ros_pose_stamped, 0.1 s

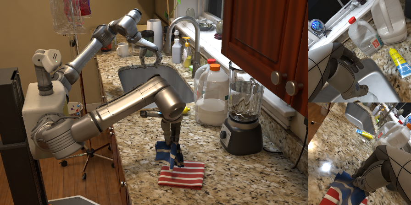R 501 -489 1061, 0 0 -100, 35 94 0, 0, tips 17 42 135, 26 54 136, 4 52 135, -11 51 131. L 563 100 1133, 2 0 -100, -100 6 -2, 40, tips 14 -23 134, 25 -79 135, 6 -79 135, -11 -79 131. Camera 235 -1498 1730, 19 88 -44, 97 -22 -3
right_pose: {position: {x: 0.5011, y: -0.4892, z: 1.0614}, orientation: {x: 0.178, y: 0.984, z: 0.002, w: 0.001}}
right_gripper: {position: 0.0000}
right_thumb: {thumb_x: 0.0172, thumb_y: 0.0424, thumb_z: 0.1346}
right_index: {index_x: 0.0257, index_y: 0.0540, index_z: 0.1357}
right_middle: {middle_x: 0.0037, middle_y: 0.0522, middle_z: 0.1351}
right_ring: {ring_x: -0.0112, ring_y: 0.0508, ring_z: 0.1314}
left_pose: {position: {x: 0.5628, y: 0.1003, z: 1.1328}, orientation: {x: -0.686, y: 0.728, z: -0.007, w: 0.006}}
left_gripper: {position: 0.0405}
left_thumb: {thumb_x: 0.0140, thumb_y: -0.0225, thumb_z: 0.1340}
left_index: {index_x: 0.0251, index_y: -0.0792, index_z: 0.1349}
left_middle: {middle_x: 0.0062, middle_y: -0.0792, middle_z: 0.1350}
left_ring: {ring_x: -0.0112, ring_y: -0.0792, ring_z: 0.1313}

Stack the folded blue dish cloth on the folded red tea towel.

right_pose: {position: {x: 0.4968, y: -0.5436, z: 1.0620}, orientation: {x: 0.204, y: 0.979, z: 0.000, w: -0.003}}
right_thumb: {thumb_x: 0.0221, thumb_y: 0.0822, thumb_z: 0.1136}
right_index: {index_x: 0.0185, index_y: 0.0303, index_z: 0.1238}
right_middle: {middle_x: 0.0058, middle_y: 0.0408, middle_z: 0.1288}
right_ring: {ring_x: -0.0111, ring_y: 0.0523, ring_z: 0.1316}
left_pose: {position: {x: 0.5627, y: 0.1002, z: 1.1328}, orientation: {x: -0.686, y: 0.728, z: -0.007, w: 0.006}}
left_gripper: {position: 0.0407}
left_thumb: {thumb_x: 0.0141, thumb_y: -0.0220, thumb_z: 0.1335}
left_index: {index_x: 0.0244, index_y: -0.0800, index_z: 0.1351}
left_middle: {middle_x: 0.0069, middle_y: -0.0790, middle_z: 0.1346}
left_ring: {ring_x: -0.0111, ring_y: -0.0786, ring_z: 0.1318}
